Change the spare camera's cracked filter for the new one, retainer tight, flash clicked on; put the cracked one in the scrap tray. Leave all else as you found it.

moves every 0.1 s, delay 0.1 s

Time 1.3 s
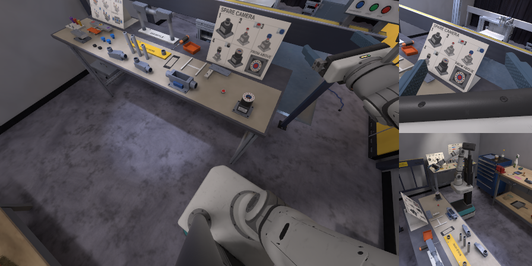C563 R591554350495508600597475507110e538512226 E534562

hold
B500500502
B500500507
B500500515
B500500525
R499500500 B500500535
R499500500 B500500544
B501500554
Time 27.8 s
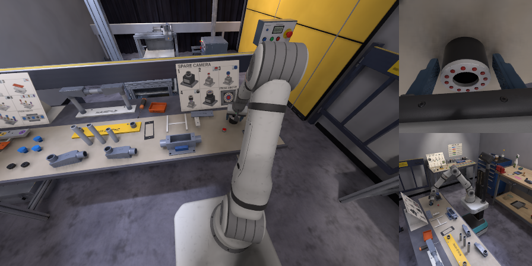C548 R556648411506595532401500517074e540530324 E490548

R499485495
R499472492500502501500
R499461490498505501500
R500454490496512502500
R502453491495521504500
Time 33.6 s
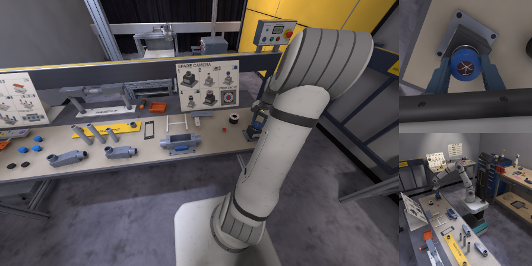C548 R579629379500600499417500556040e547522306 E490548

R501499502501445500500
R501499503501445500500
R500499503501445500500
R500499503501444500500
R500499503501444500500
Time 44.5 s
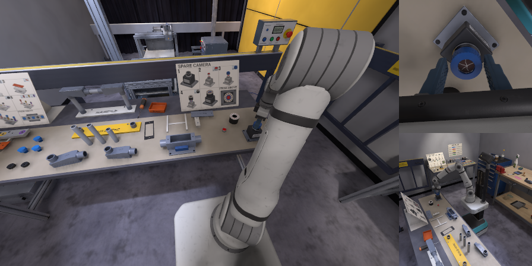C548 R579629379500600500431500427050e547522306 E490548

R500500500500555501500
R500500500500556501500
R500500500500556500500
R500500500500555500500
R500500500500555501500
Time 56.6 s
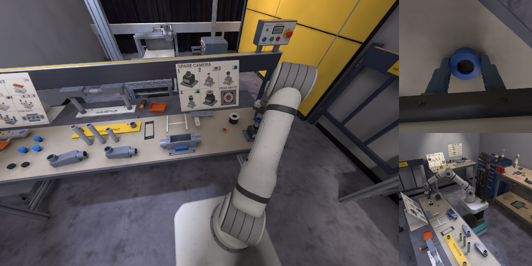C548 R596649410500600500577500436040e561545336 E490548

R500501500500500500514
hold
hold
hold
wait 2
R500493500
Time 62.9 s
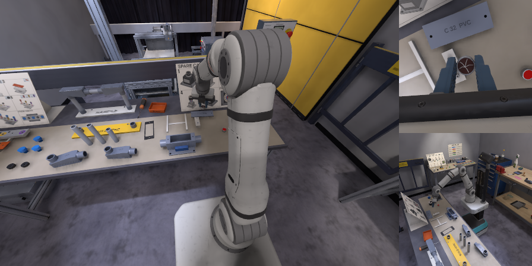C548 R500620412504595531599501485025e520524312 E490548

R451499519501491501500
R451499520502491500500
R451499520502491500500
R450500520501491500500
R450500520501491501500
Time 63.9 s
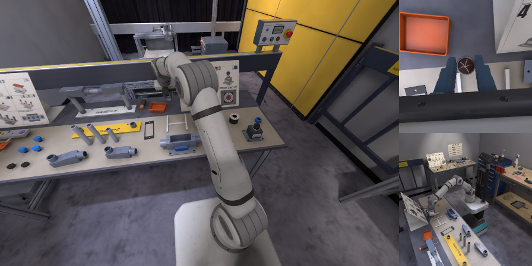C548 R446620434494594535598500518025e495546334 E490548

R453514518502493501500
R461522516501495500500
R470527513501496500500
R481525509
R490519504
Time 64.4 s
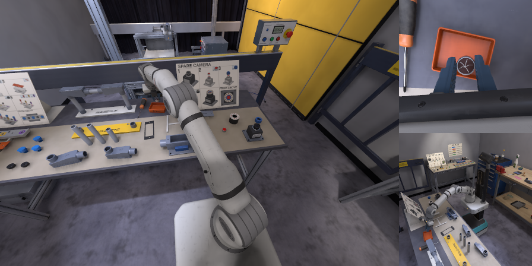C548 R427631441491593535596500527025e483565343 E490548

R496509501
R499503500
hold
hold
R501510500
R502520501
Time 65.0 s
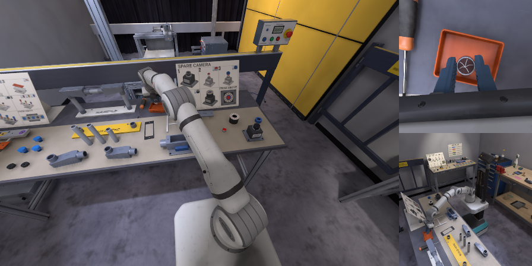C548 R426634442490593536596500527025e482567344 E490548

R502525502
R502523501
R502518500
R501511500
R500505500
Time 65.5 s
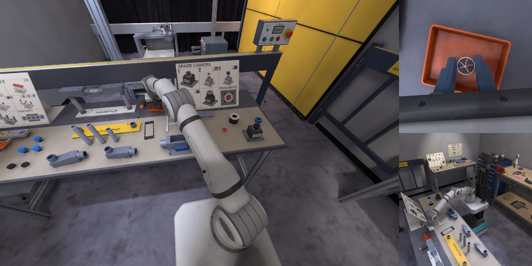C548 R427646442490593536596500527025e482570345 E490548

hold
hold
R500502500500500500514
hold
hold
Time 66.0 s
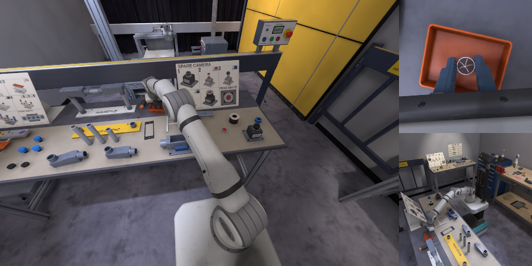C548 R427647443490593536596500527027e482570346 E490548

hold
R500499499
hold
R500493498
R501483496
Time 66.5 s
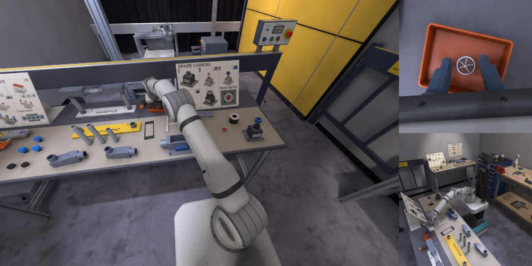C548 R427647442490593536596500527039e482569345 E490548

R506473491500501500507
R514466485500502500500
R526471481499503500500
R539485478498505500500
R547498476498507500500
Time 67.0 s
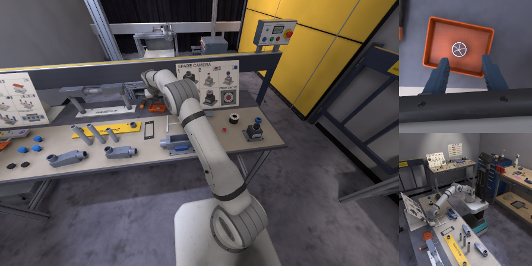C548 R435633435491593536597500523046e490552337 E490548

R549500475499507500500
R548499475499507500500
R548500476498507499500
R549500476498507499500
R549500476499507500500
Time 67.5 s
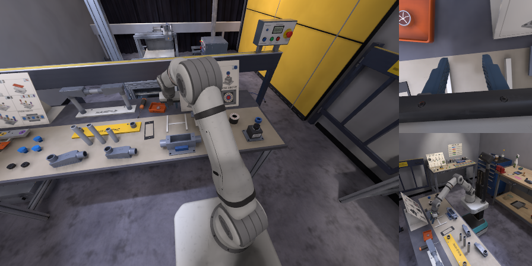C548 R462633422496594534599501510046e504536326 E490548

R549500476499507500500
R548500476499507499500
R548500476499507499500
R548500475499506500500
R549500475499506500500
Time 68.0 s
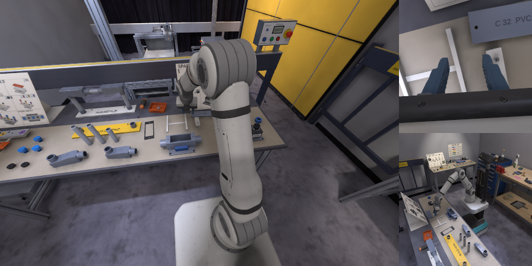C548 R488633409500594534600501497046e516526314 E490548

R549500476499507499500
R548500476499507499500
R548500476499507499500
R549499476499507499500
R549500476499507499500
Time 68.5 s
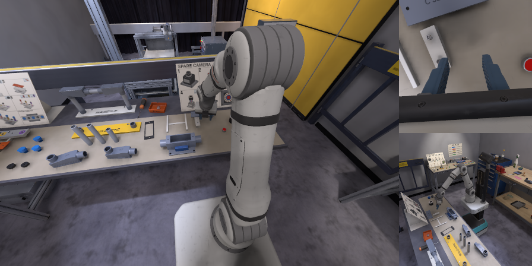C548 R515633395504595532599501485046e526520303 E490548

R546501477500507500500
R542504480500506500500
R531508487499504499500
R516513497
R505512502500501499500
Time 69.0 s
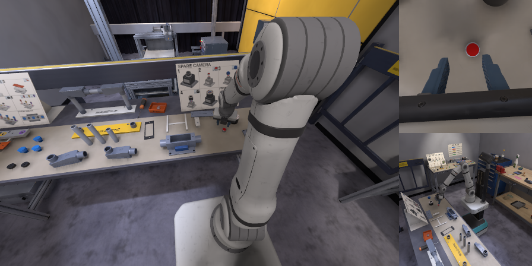C548 R536636385508595531597500475046e531518298 E490548

R502506502
hold
hold
hold
R501510504
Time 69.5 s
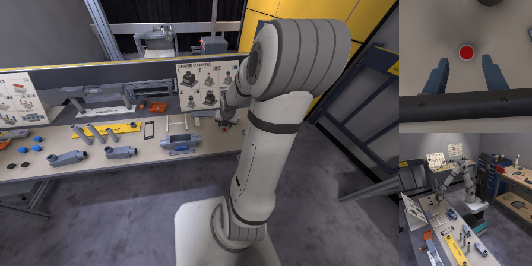C548 R537638386508595531597500474046e531519300 E490548

R503519508
R504521509
R503517507
R501509503
R500503501
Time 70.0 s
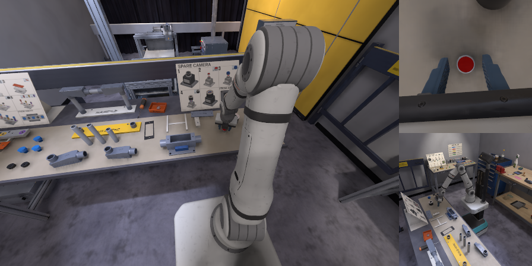C548 R538647389508595531597500474046e532522309 E490548

hold
R500500500500500500460
R500500500500500500460
R500500500500500500460
hold
R500500500500500500463
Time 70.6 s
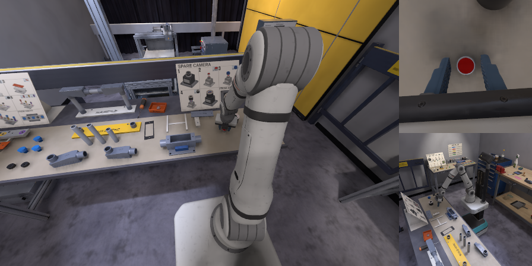C548 R538647389508595531597500474033e532522309 E490548

hold
hold
hold
R500498500
R500490500
R500483500
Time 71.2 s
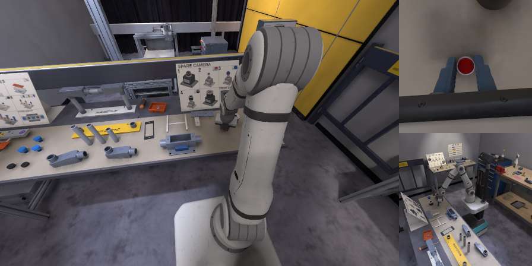C548 R538647389508595531597500474025e532522308 E490548

R500480499
R500481500
R500488500
hold
hold
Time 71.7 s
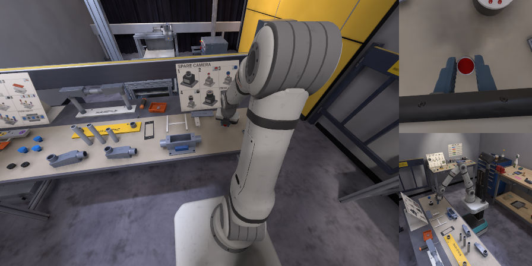C548 R538638389508595531597500474025e532520302 E490548

R500490500
R501477499
R507466498500502500500
R516463497499504500500
R531471493499508500500
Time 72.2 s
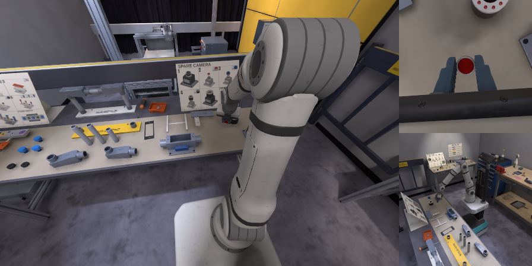C548 R540627389509595531596500473025e532517294 E490548

R544484490500511500500
R550494489500512500500
R551499489500513500500
R551502489500513499500
R548503489500512499500
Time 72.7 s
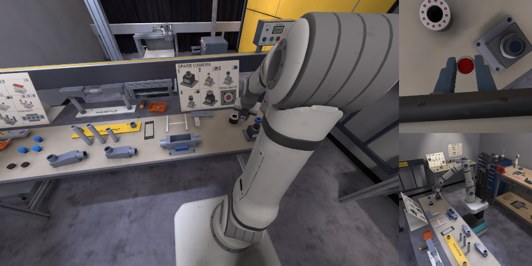C548 R564621384514595528588501453025e537516290 E490548

R538505491500510499500
R527507494500507499500
R515510497500504499500
R505510499
R500509500
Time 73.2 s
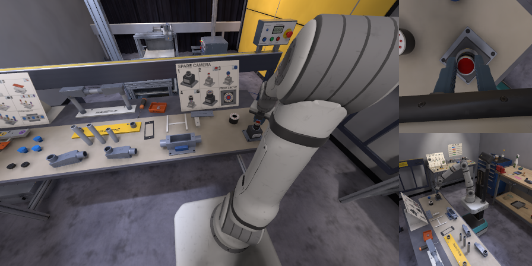C548 R580625380519595526581500442025e540517293 E490548

R500508500
hold
hold
R500501500500500500513
hold
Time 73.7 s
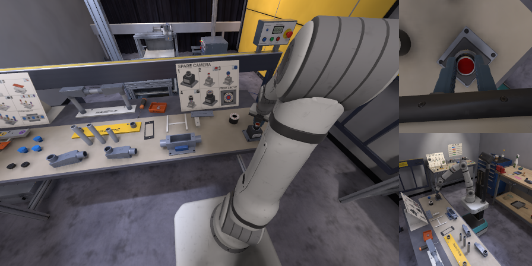C548 R580627380519595526581500442025e541518294 E490548

hold
hold
R499498500
R498490498
R498481497499500501526
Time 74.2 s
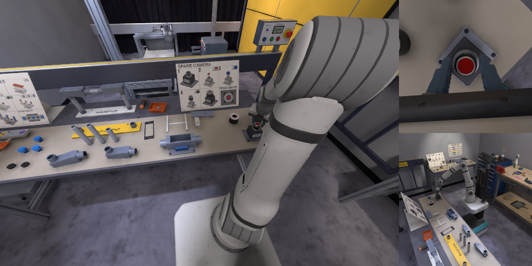C548 R579627380519595526581500442038e540517293 E490548

R503480507497501503500
R511485521494501505500
R518493534492502506500
R522498539491502507500
R523502541491502507500
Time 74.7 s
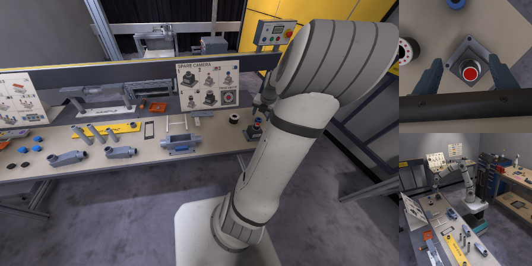C548 R585619390512598517580500440064e546522306 E490548

R523506540491503507500
R520516535492503506500
R517528529493502505500
R511535519496501503500
R505535509
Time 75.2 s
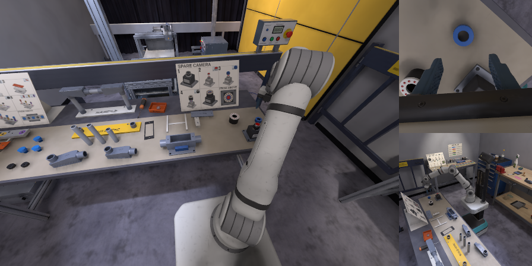C548 R595628408501600500577500436064e559539330 E490548

R501527503500500500500
R500518501
R500509500
R500502499
hold
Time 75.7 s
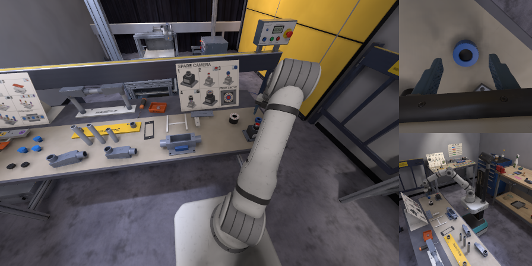C548 R596639410500600500577500436064e560542333 E490548

hold
R500511500
R500522500
R500525500
R500519500
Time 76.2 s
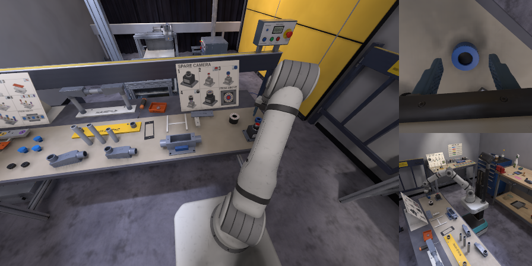C548 R596646410500600500577500436064e561544335 E490548

R500510500
hold
hold
R500499499500500500460
R500500500500500500460
R500500500500500500460
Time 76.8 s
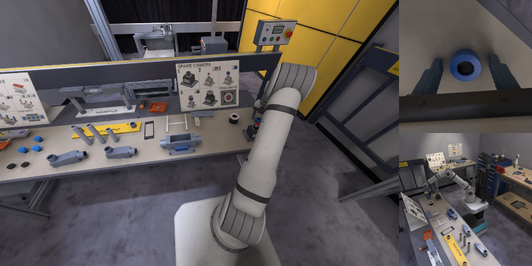C548 R596649410500600500577500436064e562545336 E490548

hold
R500500500500500500460
R500500500500500500460
R500500500500500500490
R500500500500500500490
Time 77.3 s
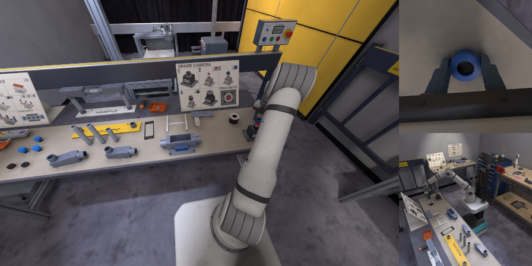C548 R596649410500600500577500436040e562545336 E490548

R500498500500500500490
R500491500
R500483499
R500480499
R500481500
R500488500
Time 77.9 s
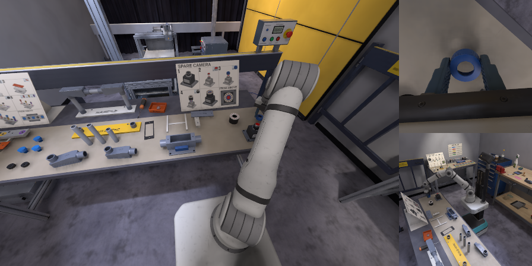C548 R596642410500600500577500436040e560543334 E490548

hold
hold
R500490500
R499478499
R498466497
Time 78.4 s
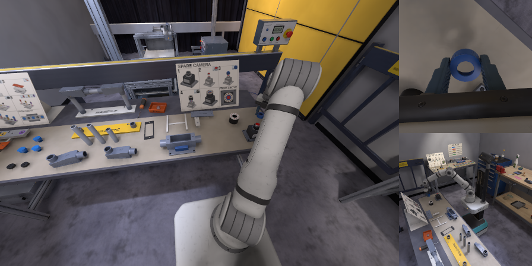C548 R596636410500600500577500436040e560541332 E490548

R495461492
R489465480500499501500
R482475467500498501500
R478488459500497500500
R476497457
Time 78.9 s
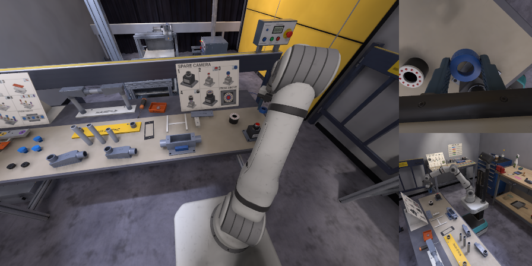C548 R589621397500600501579500438040e553529317 E490548

R477501459499498500500
R479502463499498500500
R485506473
R491510483500499500500
R496513492
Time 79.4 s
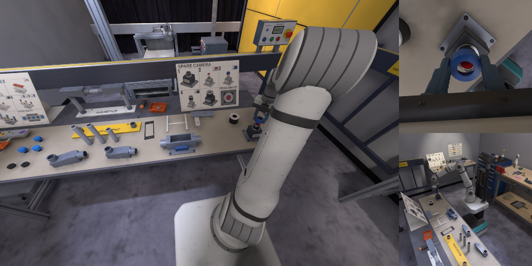C548 R579624380500600500580500440040e546521304 E490548

R499513498
R500512500
R500511500
R500506500
hold
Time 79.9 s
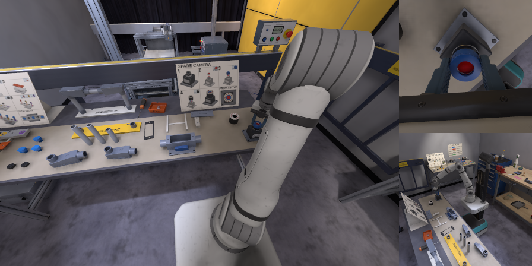C548 R579629379501600500581500441040e547522306 E490548

hold
R500501500500523501500
R500501500500546501500
R500501500500555501500
R500501501500556501500
R500501501500556501500
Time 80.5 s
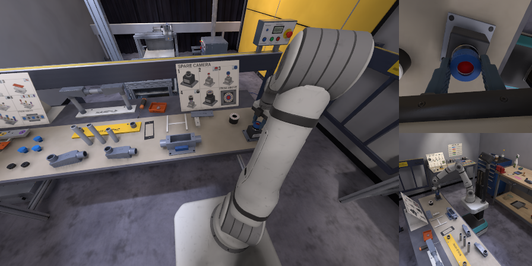C548 R579629379500600500529500404040e547522306 E490548

R500501501501556501500
R500501501501556500500
R500501501500556500500
R500501502500556501500
R500501502501556500500
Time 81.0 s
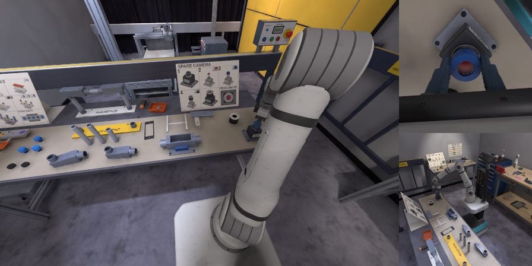C548 R579629379500600499432500427040e547522306 E490548

R500501502501556500500
R500501502501556501500
R500501502501556500500
R500501502500556500500
R501501502500556501500
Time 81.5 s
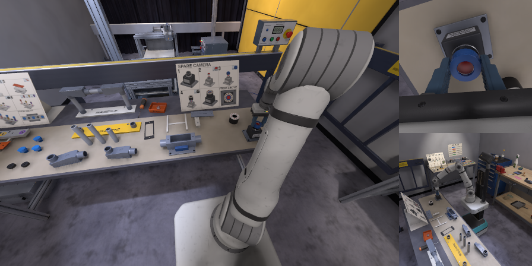C548 R579629379500600500402500522040e547522306 E490548

R501501502501556500500
R501501502501556500500
R501501502501556501500
R501501502501556500500
R501501502501556500500
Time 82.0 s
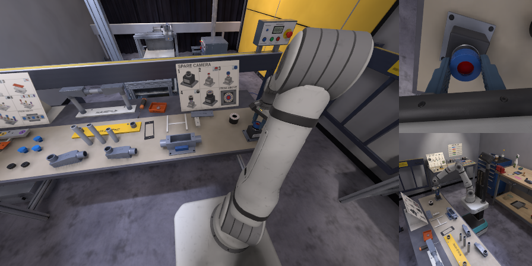C548 R579629379500600499470501595040e547522306 E490548

R501501501501556500500
R501501501501556500500
R501501501501556500500
R501501501501556500500
R501501501501556500500
